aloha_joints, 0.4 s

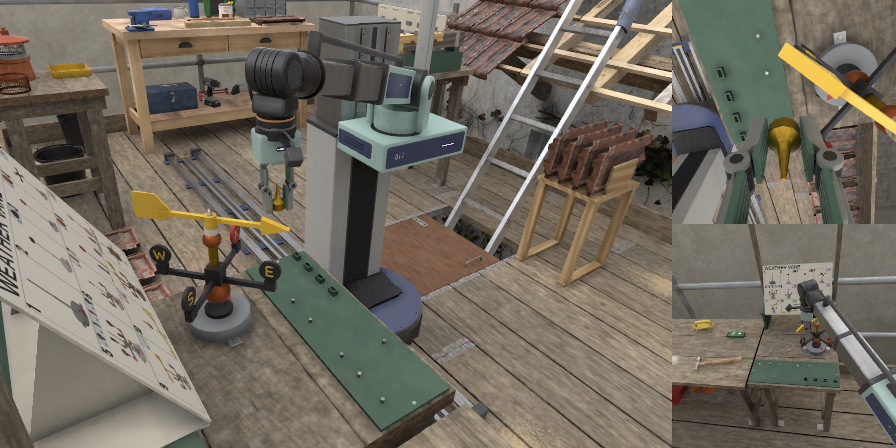R joints 59 103 142 142 1 -102 -50, 426 -623 1024, 2 0 -100, -16 -99 0, 25. Torso joints 591. Base. Camera 1090 -981 1424, -69 51 -51, 57 82 5
[1.035, 1.802, 0.142, 0.142, 0.021, -1.789, -0.873, 0.26, 0.591, 0.000, 0.000, 0.000]

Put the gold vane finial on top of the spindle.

[1.139, 1.814, 0.183, 0.183, 0.002, -1.816, -1.462, 0.16, 0.591, 0.000, 0.000, 0.000]
